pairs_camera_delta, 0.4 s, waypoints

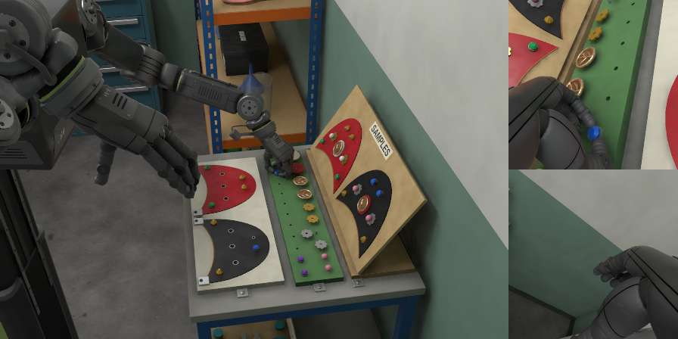R -119 9 620, 2 80 60, 100 1 -5, 81, tips 13 -10 103, 18 89 104, 3 90 105, -11 90 102, -24 88 86. L 64 16 1515, 2 80 60, -79 -35 50, 6, tips 15 -24 90, 15 -49 91, 5 -36 62, -8 -34 55, -18 -33 50. Base. Camera 923, -2 -80 -60

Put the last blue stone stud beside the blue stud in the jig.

R: position x=+0 y=+0 z=+0 | L: position x=-1 y=-7 z=-5 rotation rx=+0.0 ry=-0.1 rz=+0.0 grip=-2 thumb thumb_x=+0 thumb_y=-2 thumb_z=+0 index index_x=+0 index_y=+1 index_z=+0 middle middle_x=+0 middle_y=+0 middle_z=-3 ring ring_x=+0 ring_y=-1 ring_z=-3 little little_x=+1 little_y=-1 little_z=-1 | base forward=+0 left=+0 turn_left=+0.0
